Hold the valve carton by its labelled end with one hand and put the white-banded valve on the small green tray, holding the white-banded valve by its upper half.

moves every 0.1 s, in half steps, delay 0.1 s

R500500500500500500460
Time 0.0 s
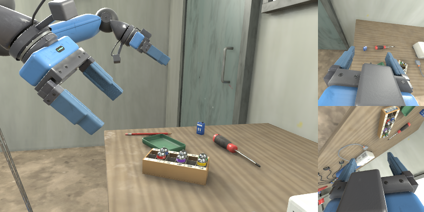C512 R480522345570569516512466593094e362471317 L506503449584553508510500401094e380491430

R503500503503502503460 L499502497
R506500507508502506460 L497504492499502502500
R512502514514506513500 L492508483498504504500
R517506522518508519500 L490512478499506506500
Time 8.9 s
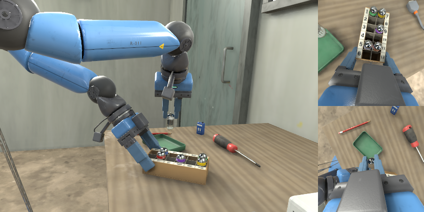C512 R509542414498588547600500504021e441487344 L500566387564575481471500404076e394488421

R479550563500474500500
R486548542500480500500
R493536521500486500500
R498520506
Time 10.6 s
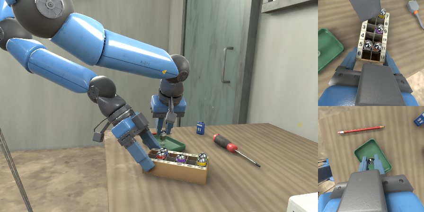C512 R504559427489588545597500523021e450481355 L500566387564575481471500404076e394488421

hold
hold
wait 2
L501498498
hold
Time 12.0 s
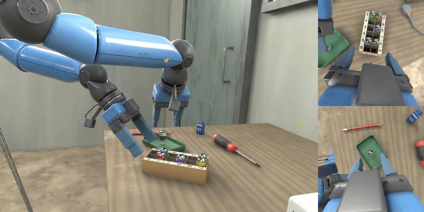C512 R506548419489588545597500523055e446484349 L493555390564575481471500404094e382490425

R506462470 L472462510
R505478483 L484478506
L495490502
hold
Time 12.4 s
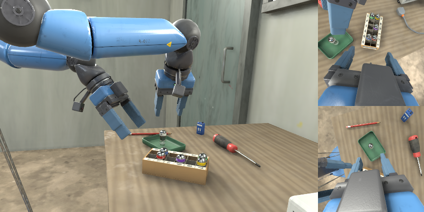C512 R508539412489588545597500523055e445485346 L486546392564575481471500404094e373491427

hold
hold
L500500500
hold
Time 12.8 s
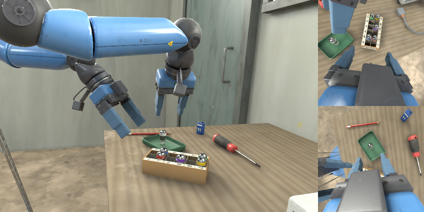C512 R508539412489588545597500523055e445485346 L486546392564575481471500404094e373491427

hold
hold
hold
hold
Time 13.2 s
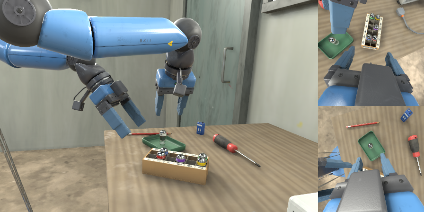C512 R508539412489588545597500523055e445485346 L486546392564575481471500404094e373491427

hold
hold
hold
hold
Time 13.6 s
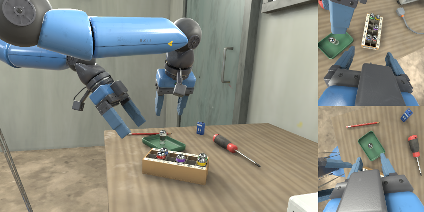C512 R508539412489588545597500523055e445485346 L486546392564575481471500404094e373491427

done
